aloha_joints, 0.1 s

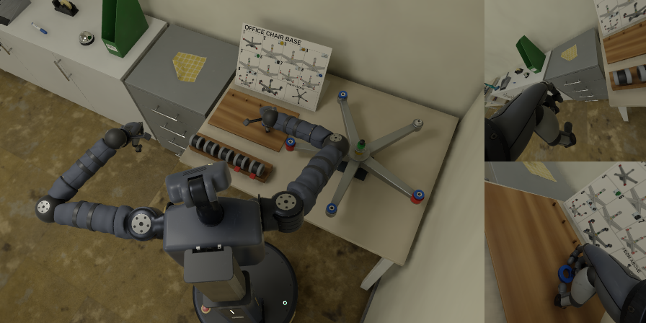R joints 75 41 -95 89 -134 52 -120, 632 -183 766, 0 0 -100, 99 10 0, 27, tips 16 18 107, 16 75 107, 6 43 74, -10 40 66, -21 39 59. L joints 110 80 -96 129 74 -73 49, 460 309 992, 0 0 -100, -100 4 0, 28, tips 16 -17 107, 16 -77 107, 6 -43 74, -10 -40 66, -21 -39 60. Torso joints 615. Base. Camera -367 -190 2300, 47 7 -88, -5 -99 -11
[1.914, 1.400, -1.674, 2.245, 1.293, -1.277, 0.850, 0.29, 0.016, -0.017, 0.107, 0.016, -0.077, 0.107, 0.006, -0.043, 0.074, -0.010, -0.040, 0.066, -0.021, -0.039, 0.060, 1.303, 0.713, -1.653, 1.555, -2.343, 0.903, -2.102, 0.28, 0.016, 0.018, 0.107, 0.016, 0.075, 0.107, 0.006, 0.043, 0.074, -0.010, 0.040, 0.066, -0.021, 0.039, 0.059, 0.615, 0.000, 0.000, 0.000]

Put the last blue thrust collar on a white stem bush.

[1.913, 1.399, -1.674, 2.243, 1.293, -1.276, 0.849, 0.29, 0.015, -0.016, 0.107, 0.016, -0.077, 0.108, 0.006, -0.043, 0.074, -0.010, -0.040, 0.066, -0.021, -0.039, 0.060, 1.301, 0.711, -1.654, 1.552, -2.344, 0.902, -2.102, 0.24, 0.017, 0.022, 0.107, 0.017, 0.071, 0.108, 0.006, 0.043, 0.074, -0.010, 0.040, 0.066, -0.021, 0.039, 0.060, 0.615, 0.000, 0.000, 0.000]
